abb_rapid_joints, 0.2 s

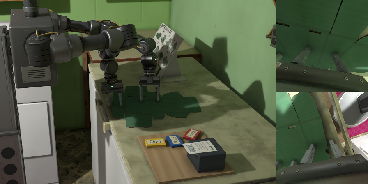R joints 94 -10 -119 100 -64 -8 124, 429 20 19, 13 -3 -99, -96 25 -13, 50. L joints 80 6 -100 49 -62 22 32, 622 40 18, -10 -42 -90, 97 -25 0, 77. Torso joints 843. Base. Camera 43 -1754 870, 25 88 -40, 96 -27 1
T_ROB_R: MoveAbsJ [94.0,-10.3,-119.2,100.5,-64.2,-7.9,124.1], vmax, fine, tool0;
T_ROB_R: g_MoveTo 50.4;
T_ROB_L: MoveAbsJ [80.3,6.3,-99.8,49.0,-62.2,21.7,31.8], vmax, fine, tool0;
T_ROB_L: g_MoveTo 77.0;
Set_torso [842.6];
Set_base [0.0,0.0,0.0];

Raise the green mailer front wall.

T_ROB_R: MoveAbsJ [93.9,-9.9,-119.5,99.0,-63.9,-7.6,122.5], vmax, fine, tool0;
T_ROB_L: MoveAbsJ [79.3,5.8,-100.5,48.0,-61.5,21.5,31.2], vmax, fine, tool0;
T_ROB_L: g_MoveTo 78.0;
Set_torso [841.5];
Set_base [-0.2,0.0,0.0];
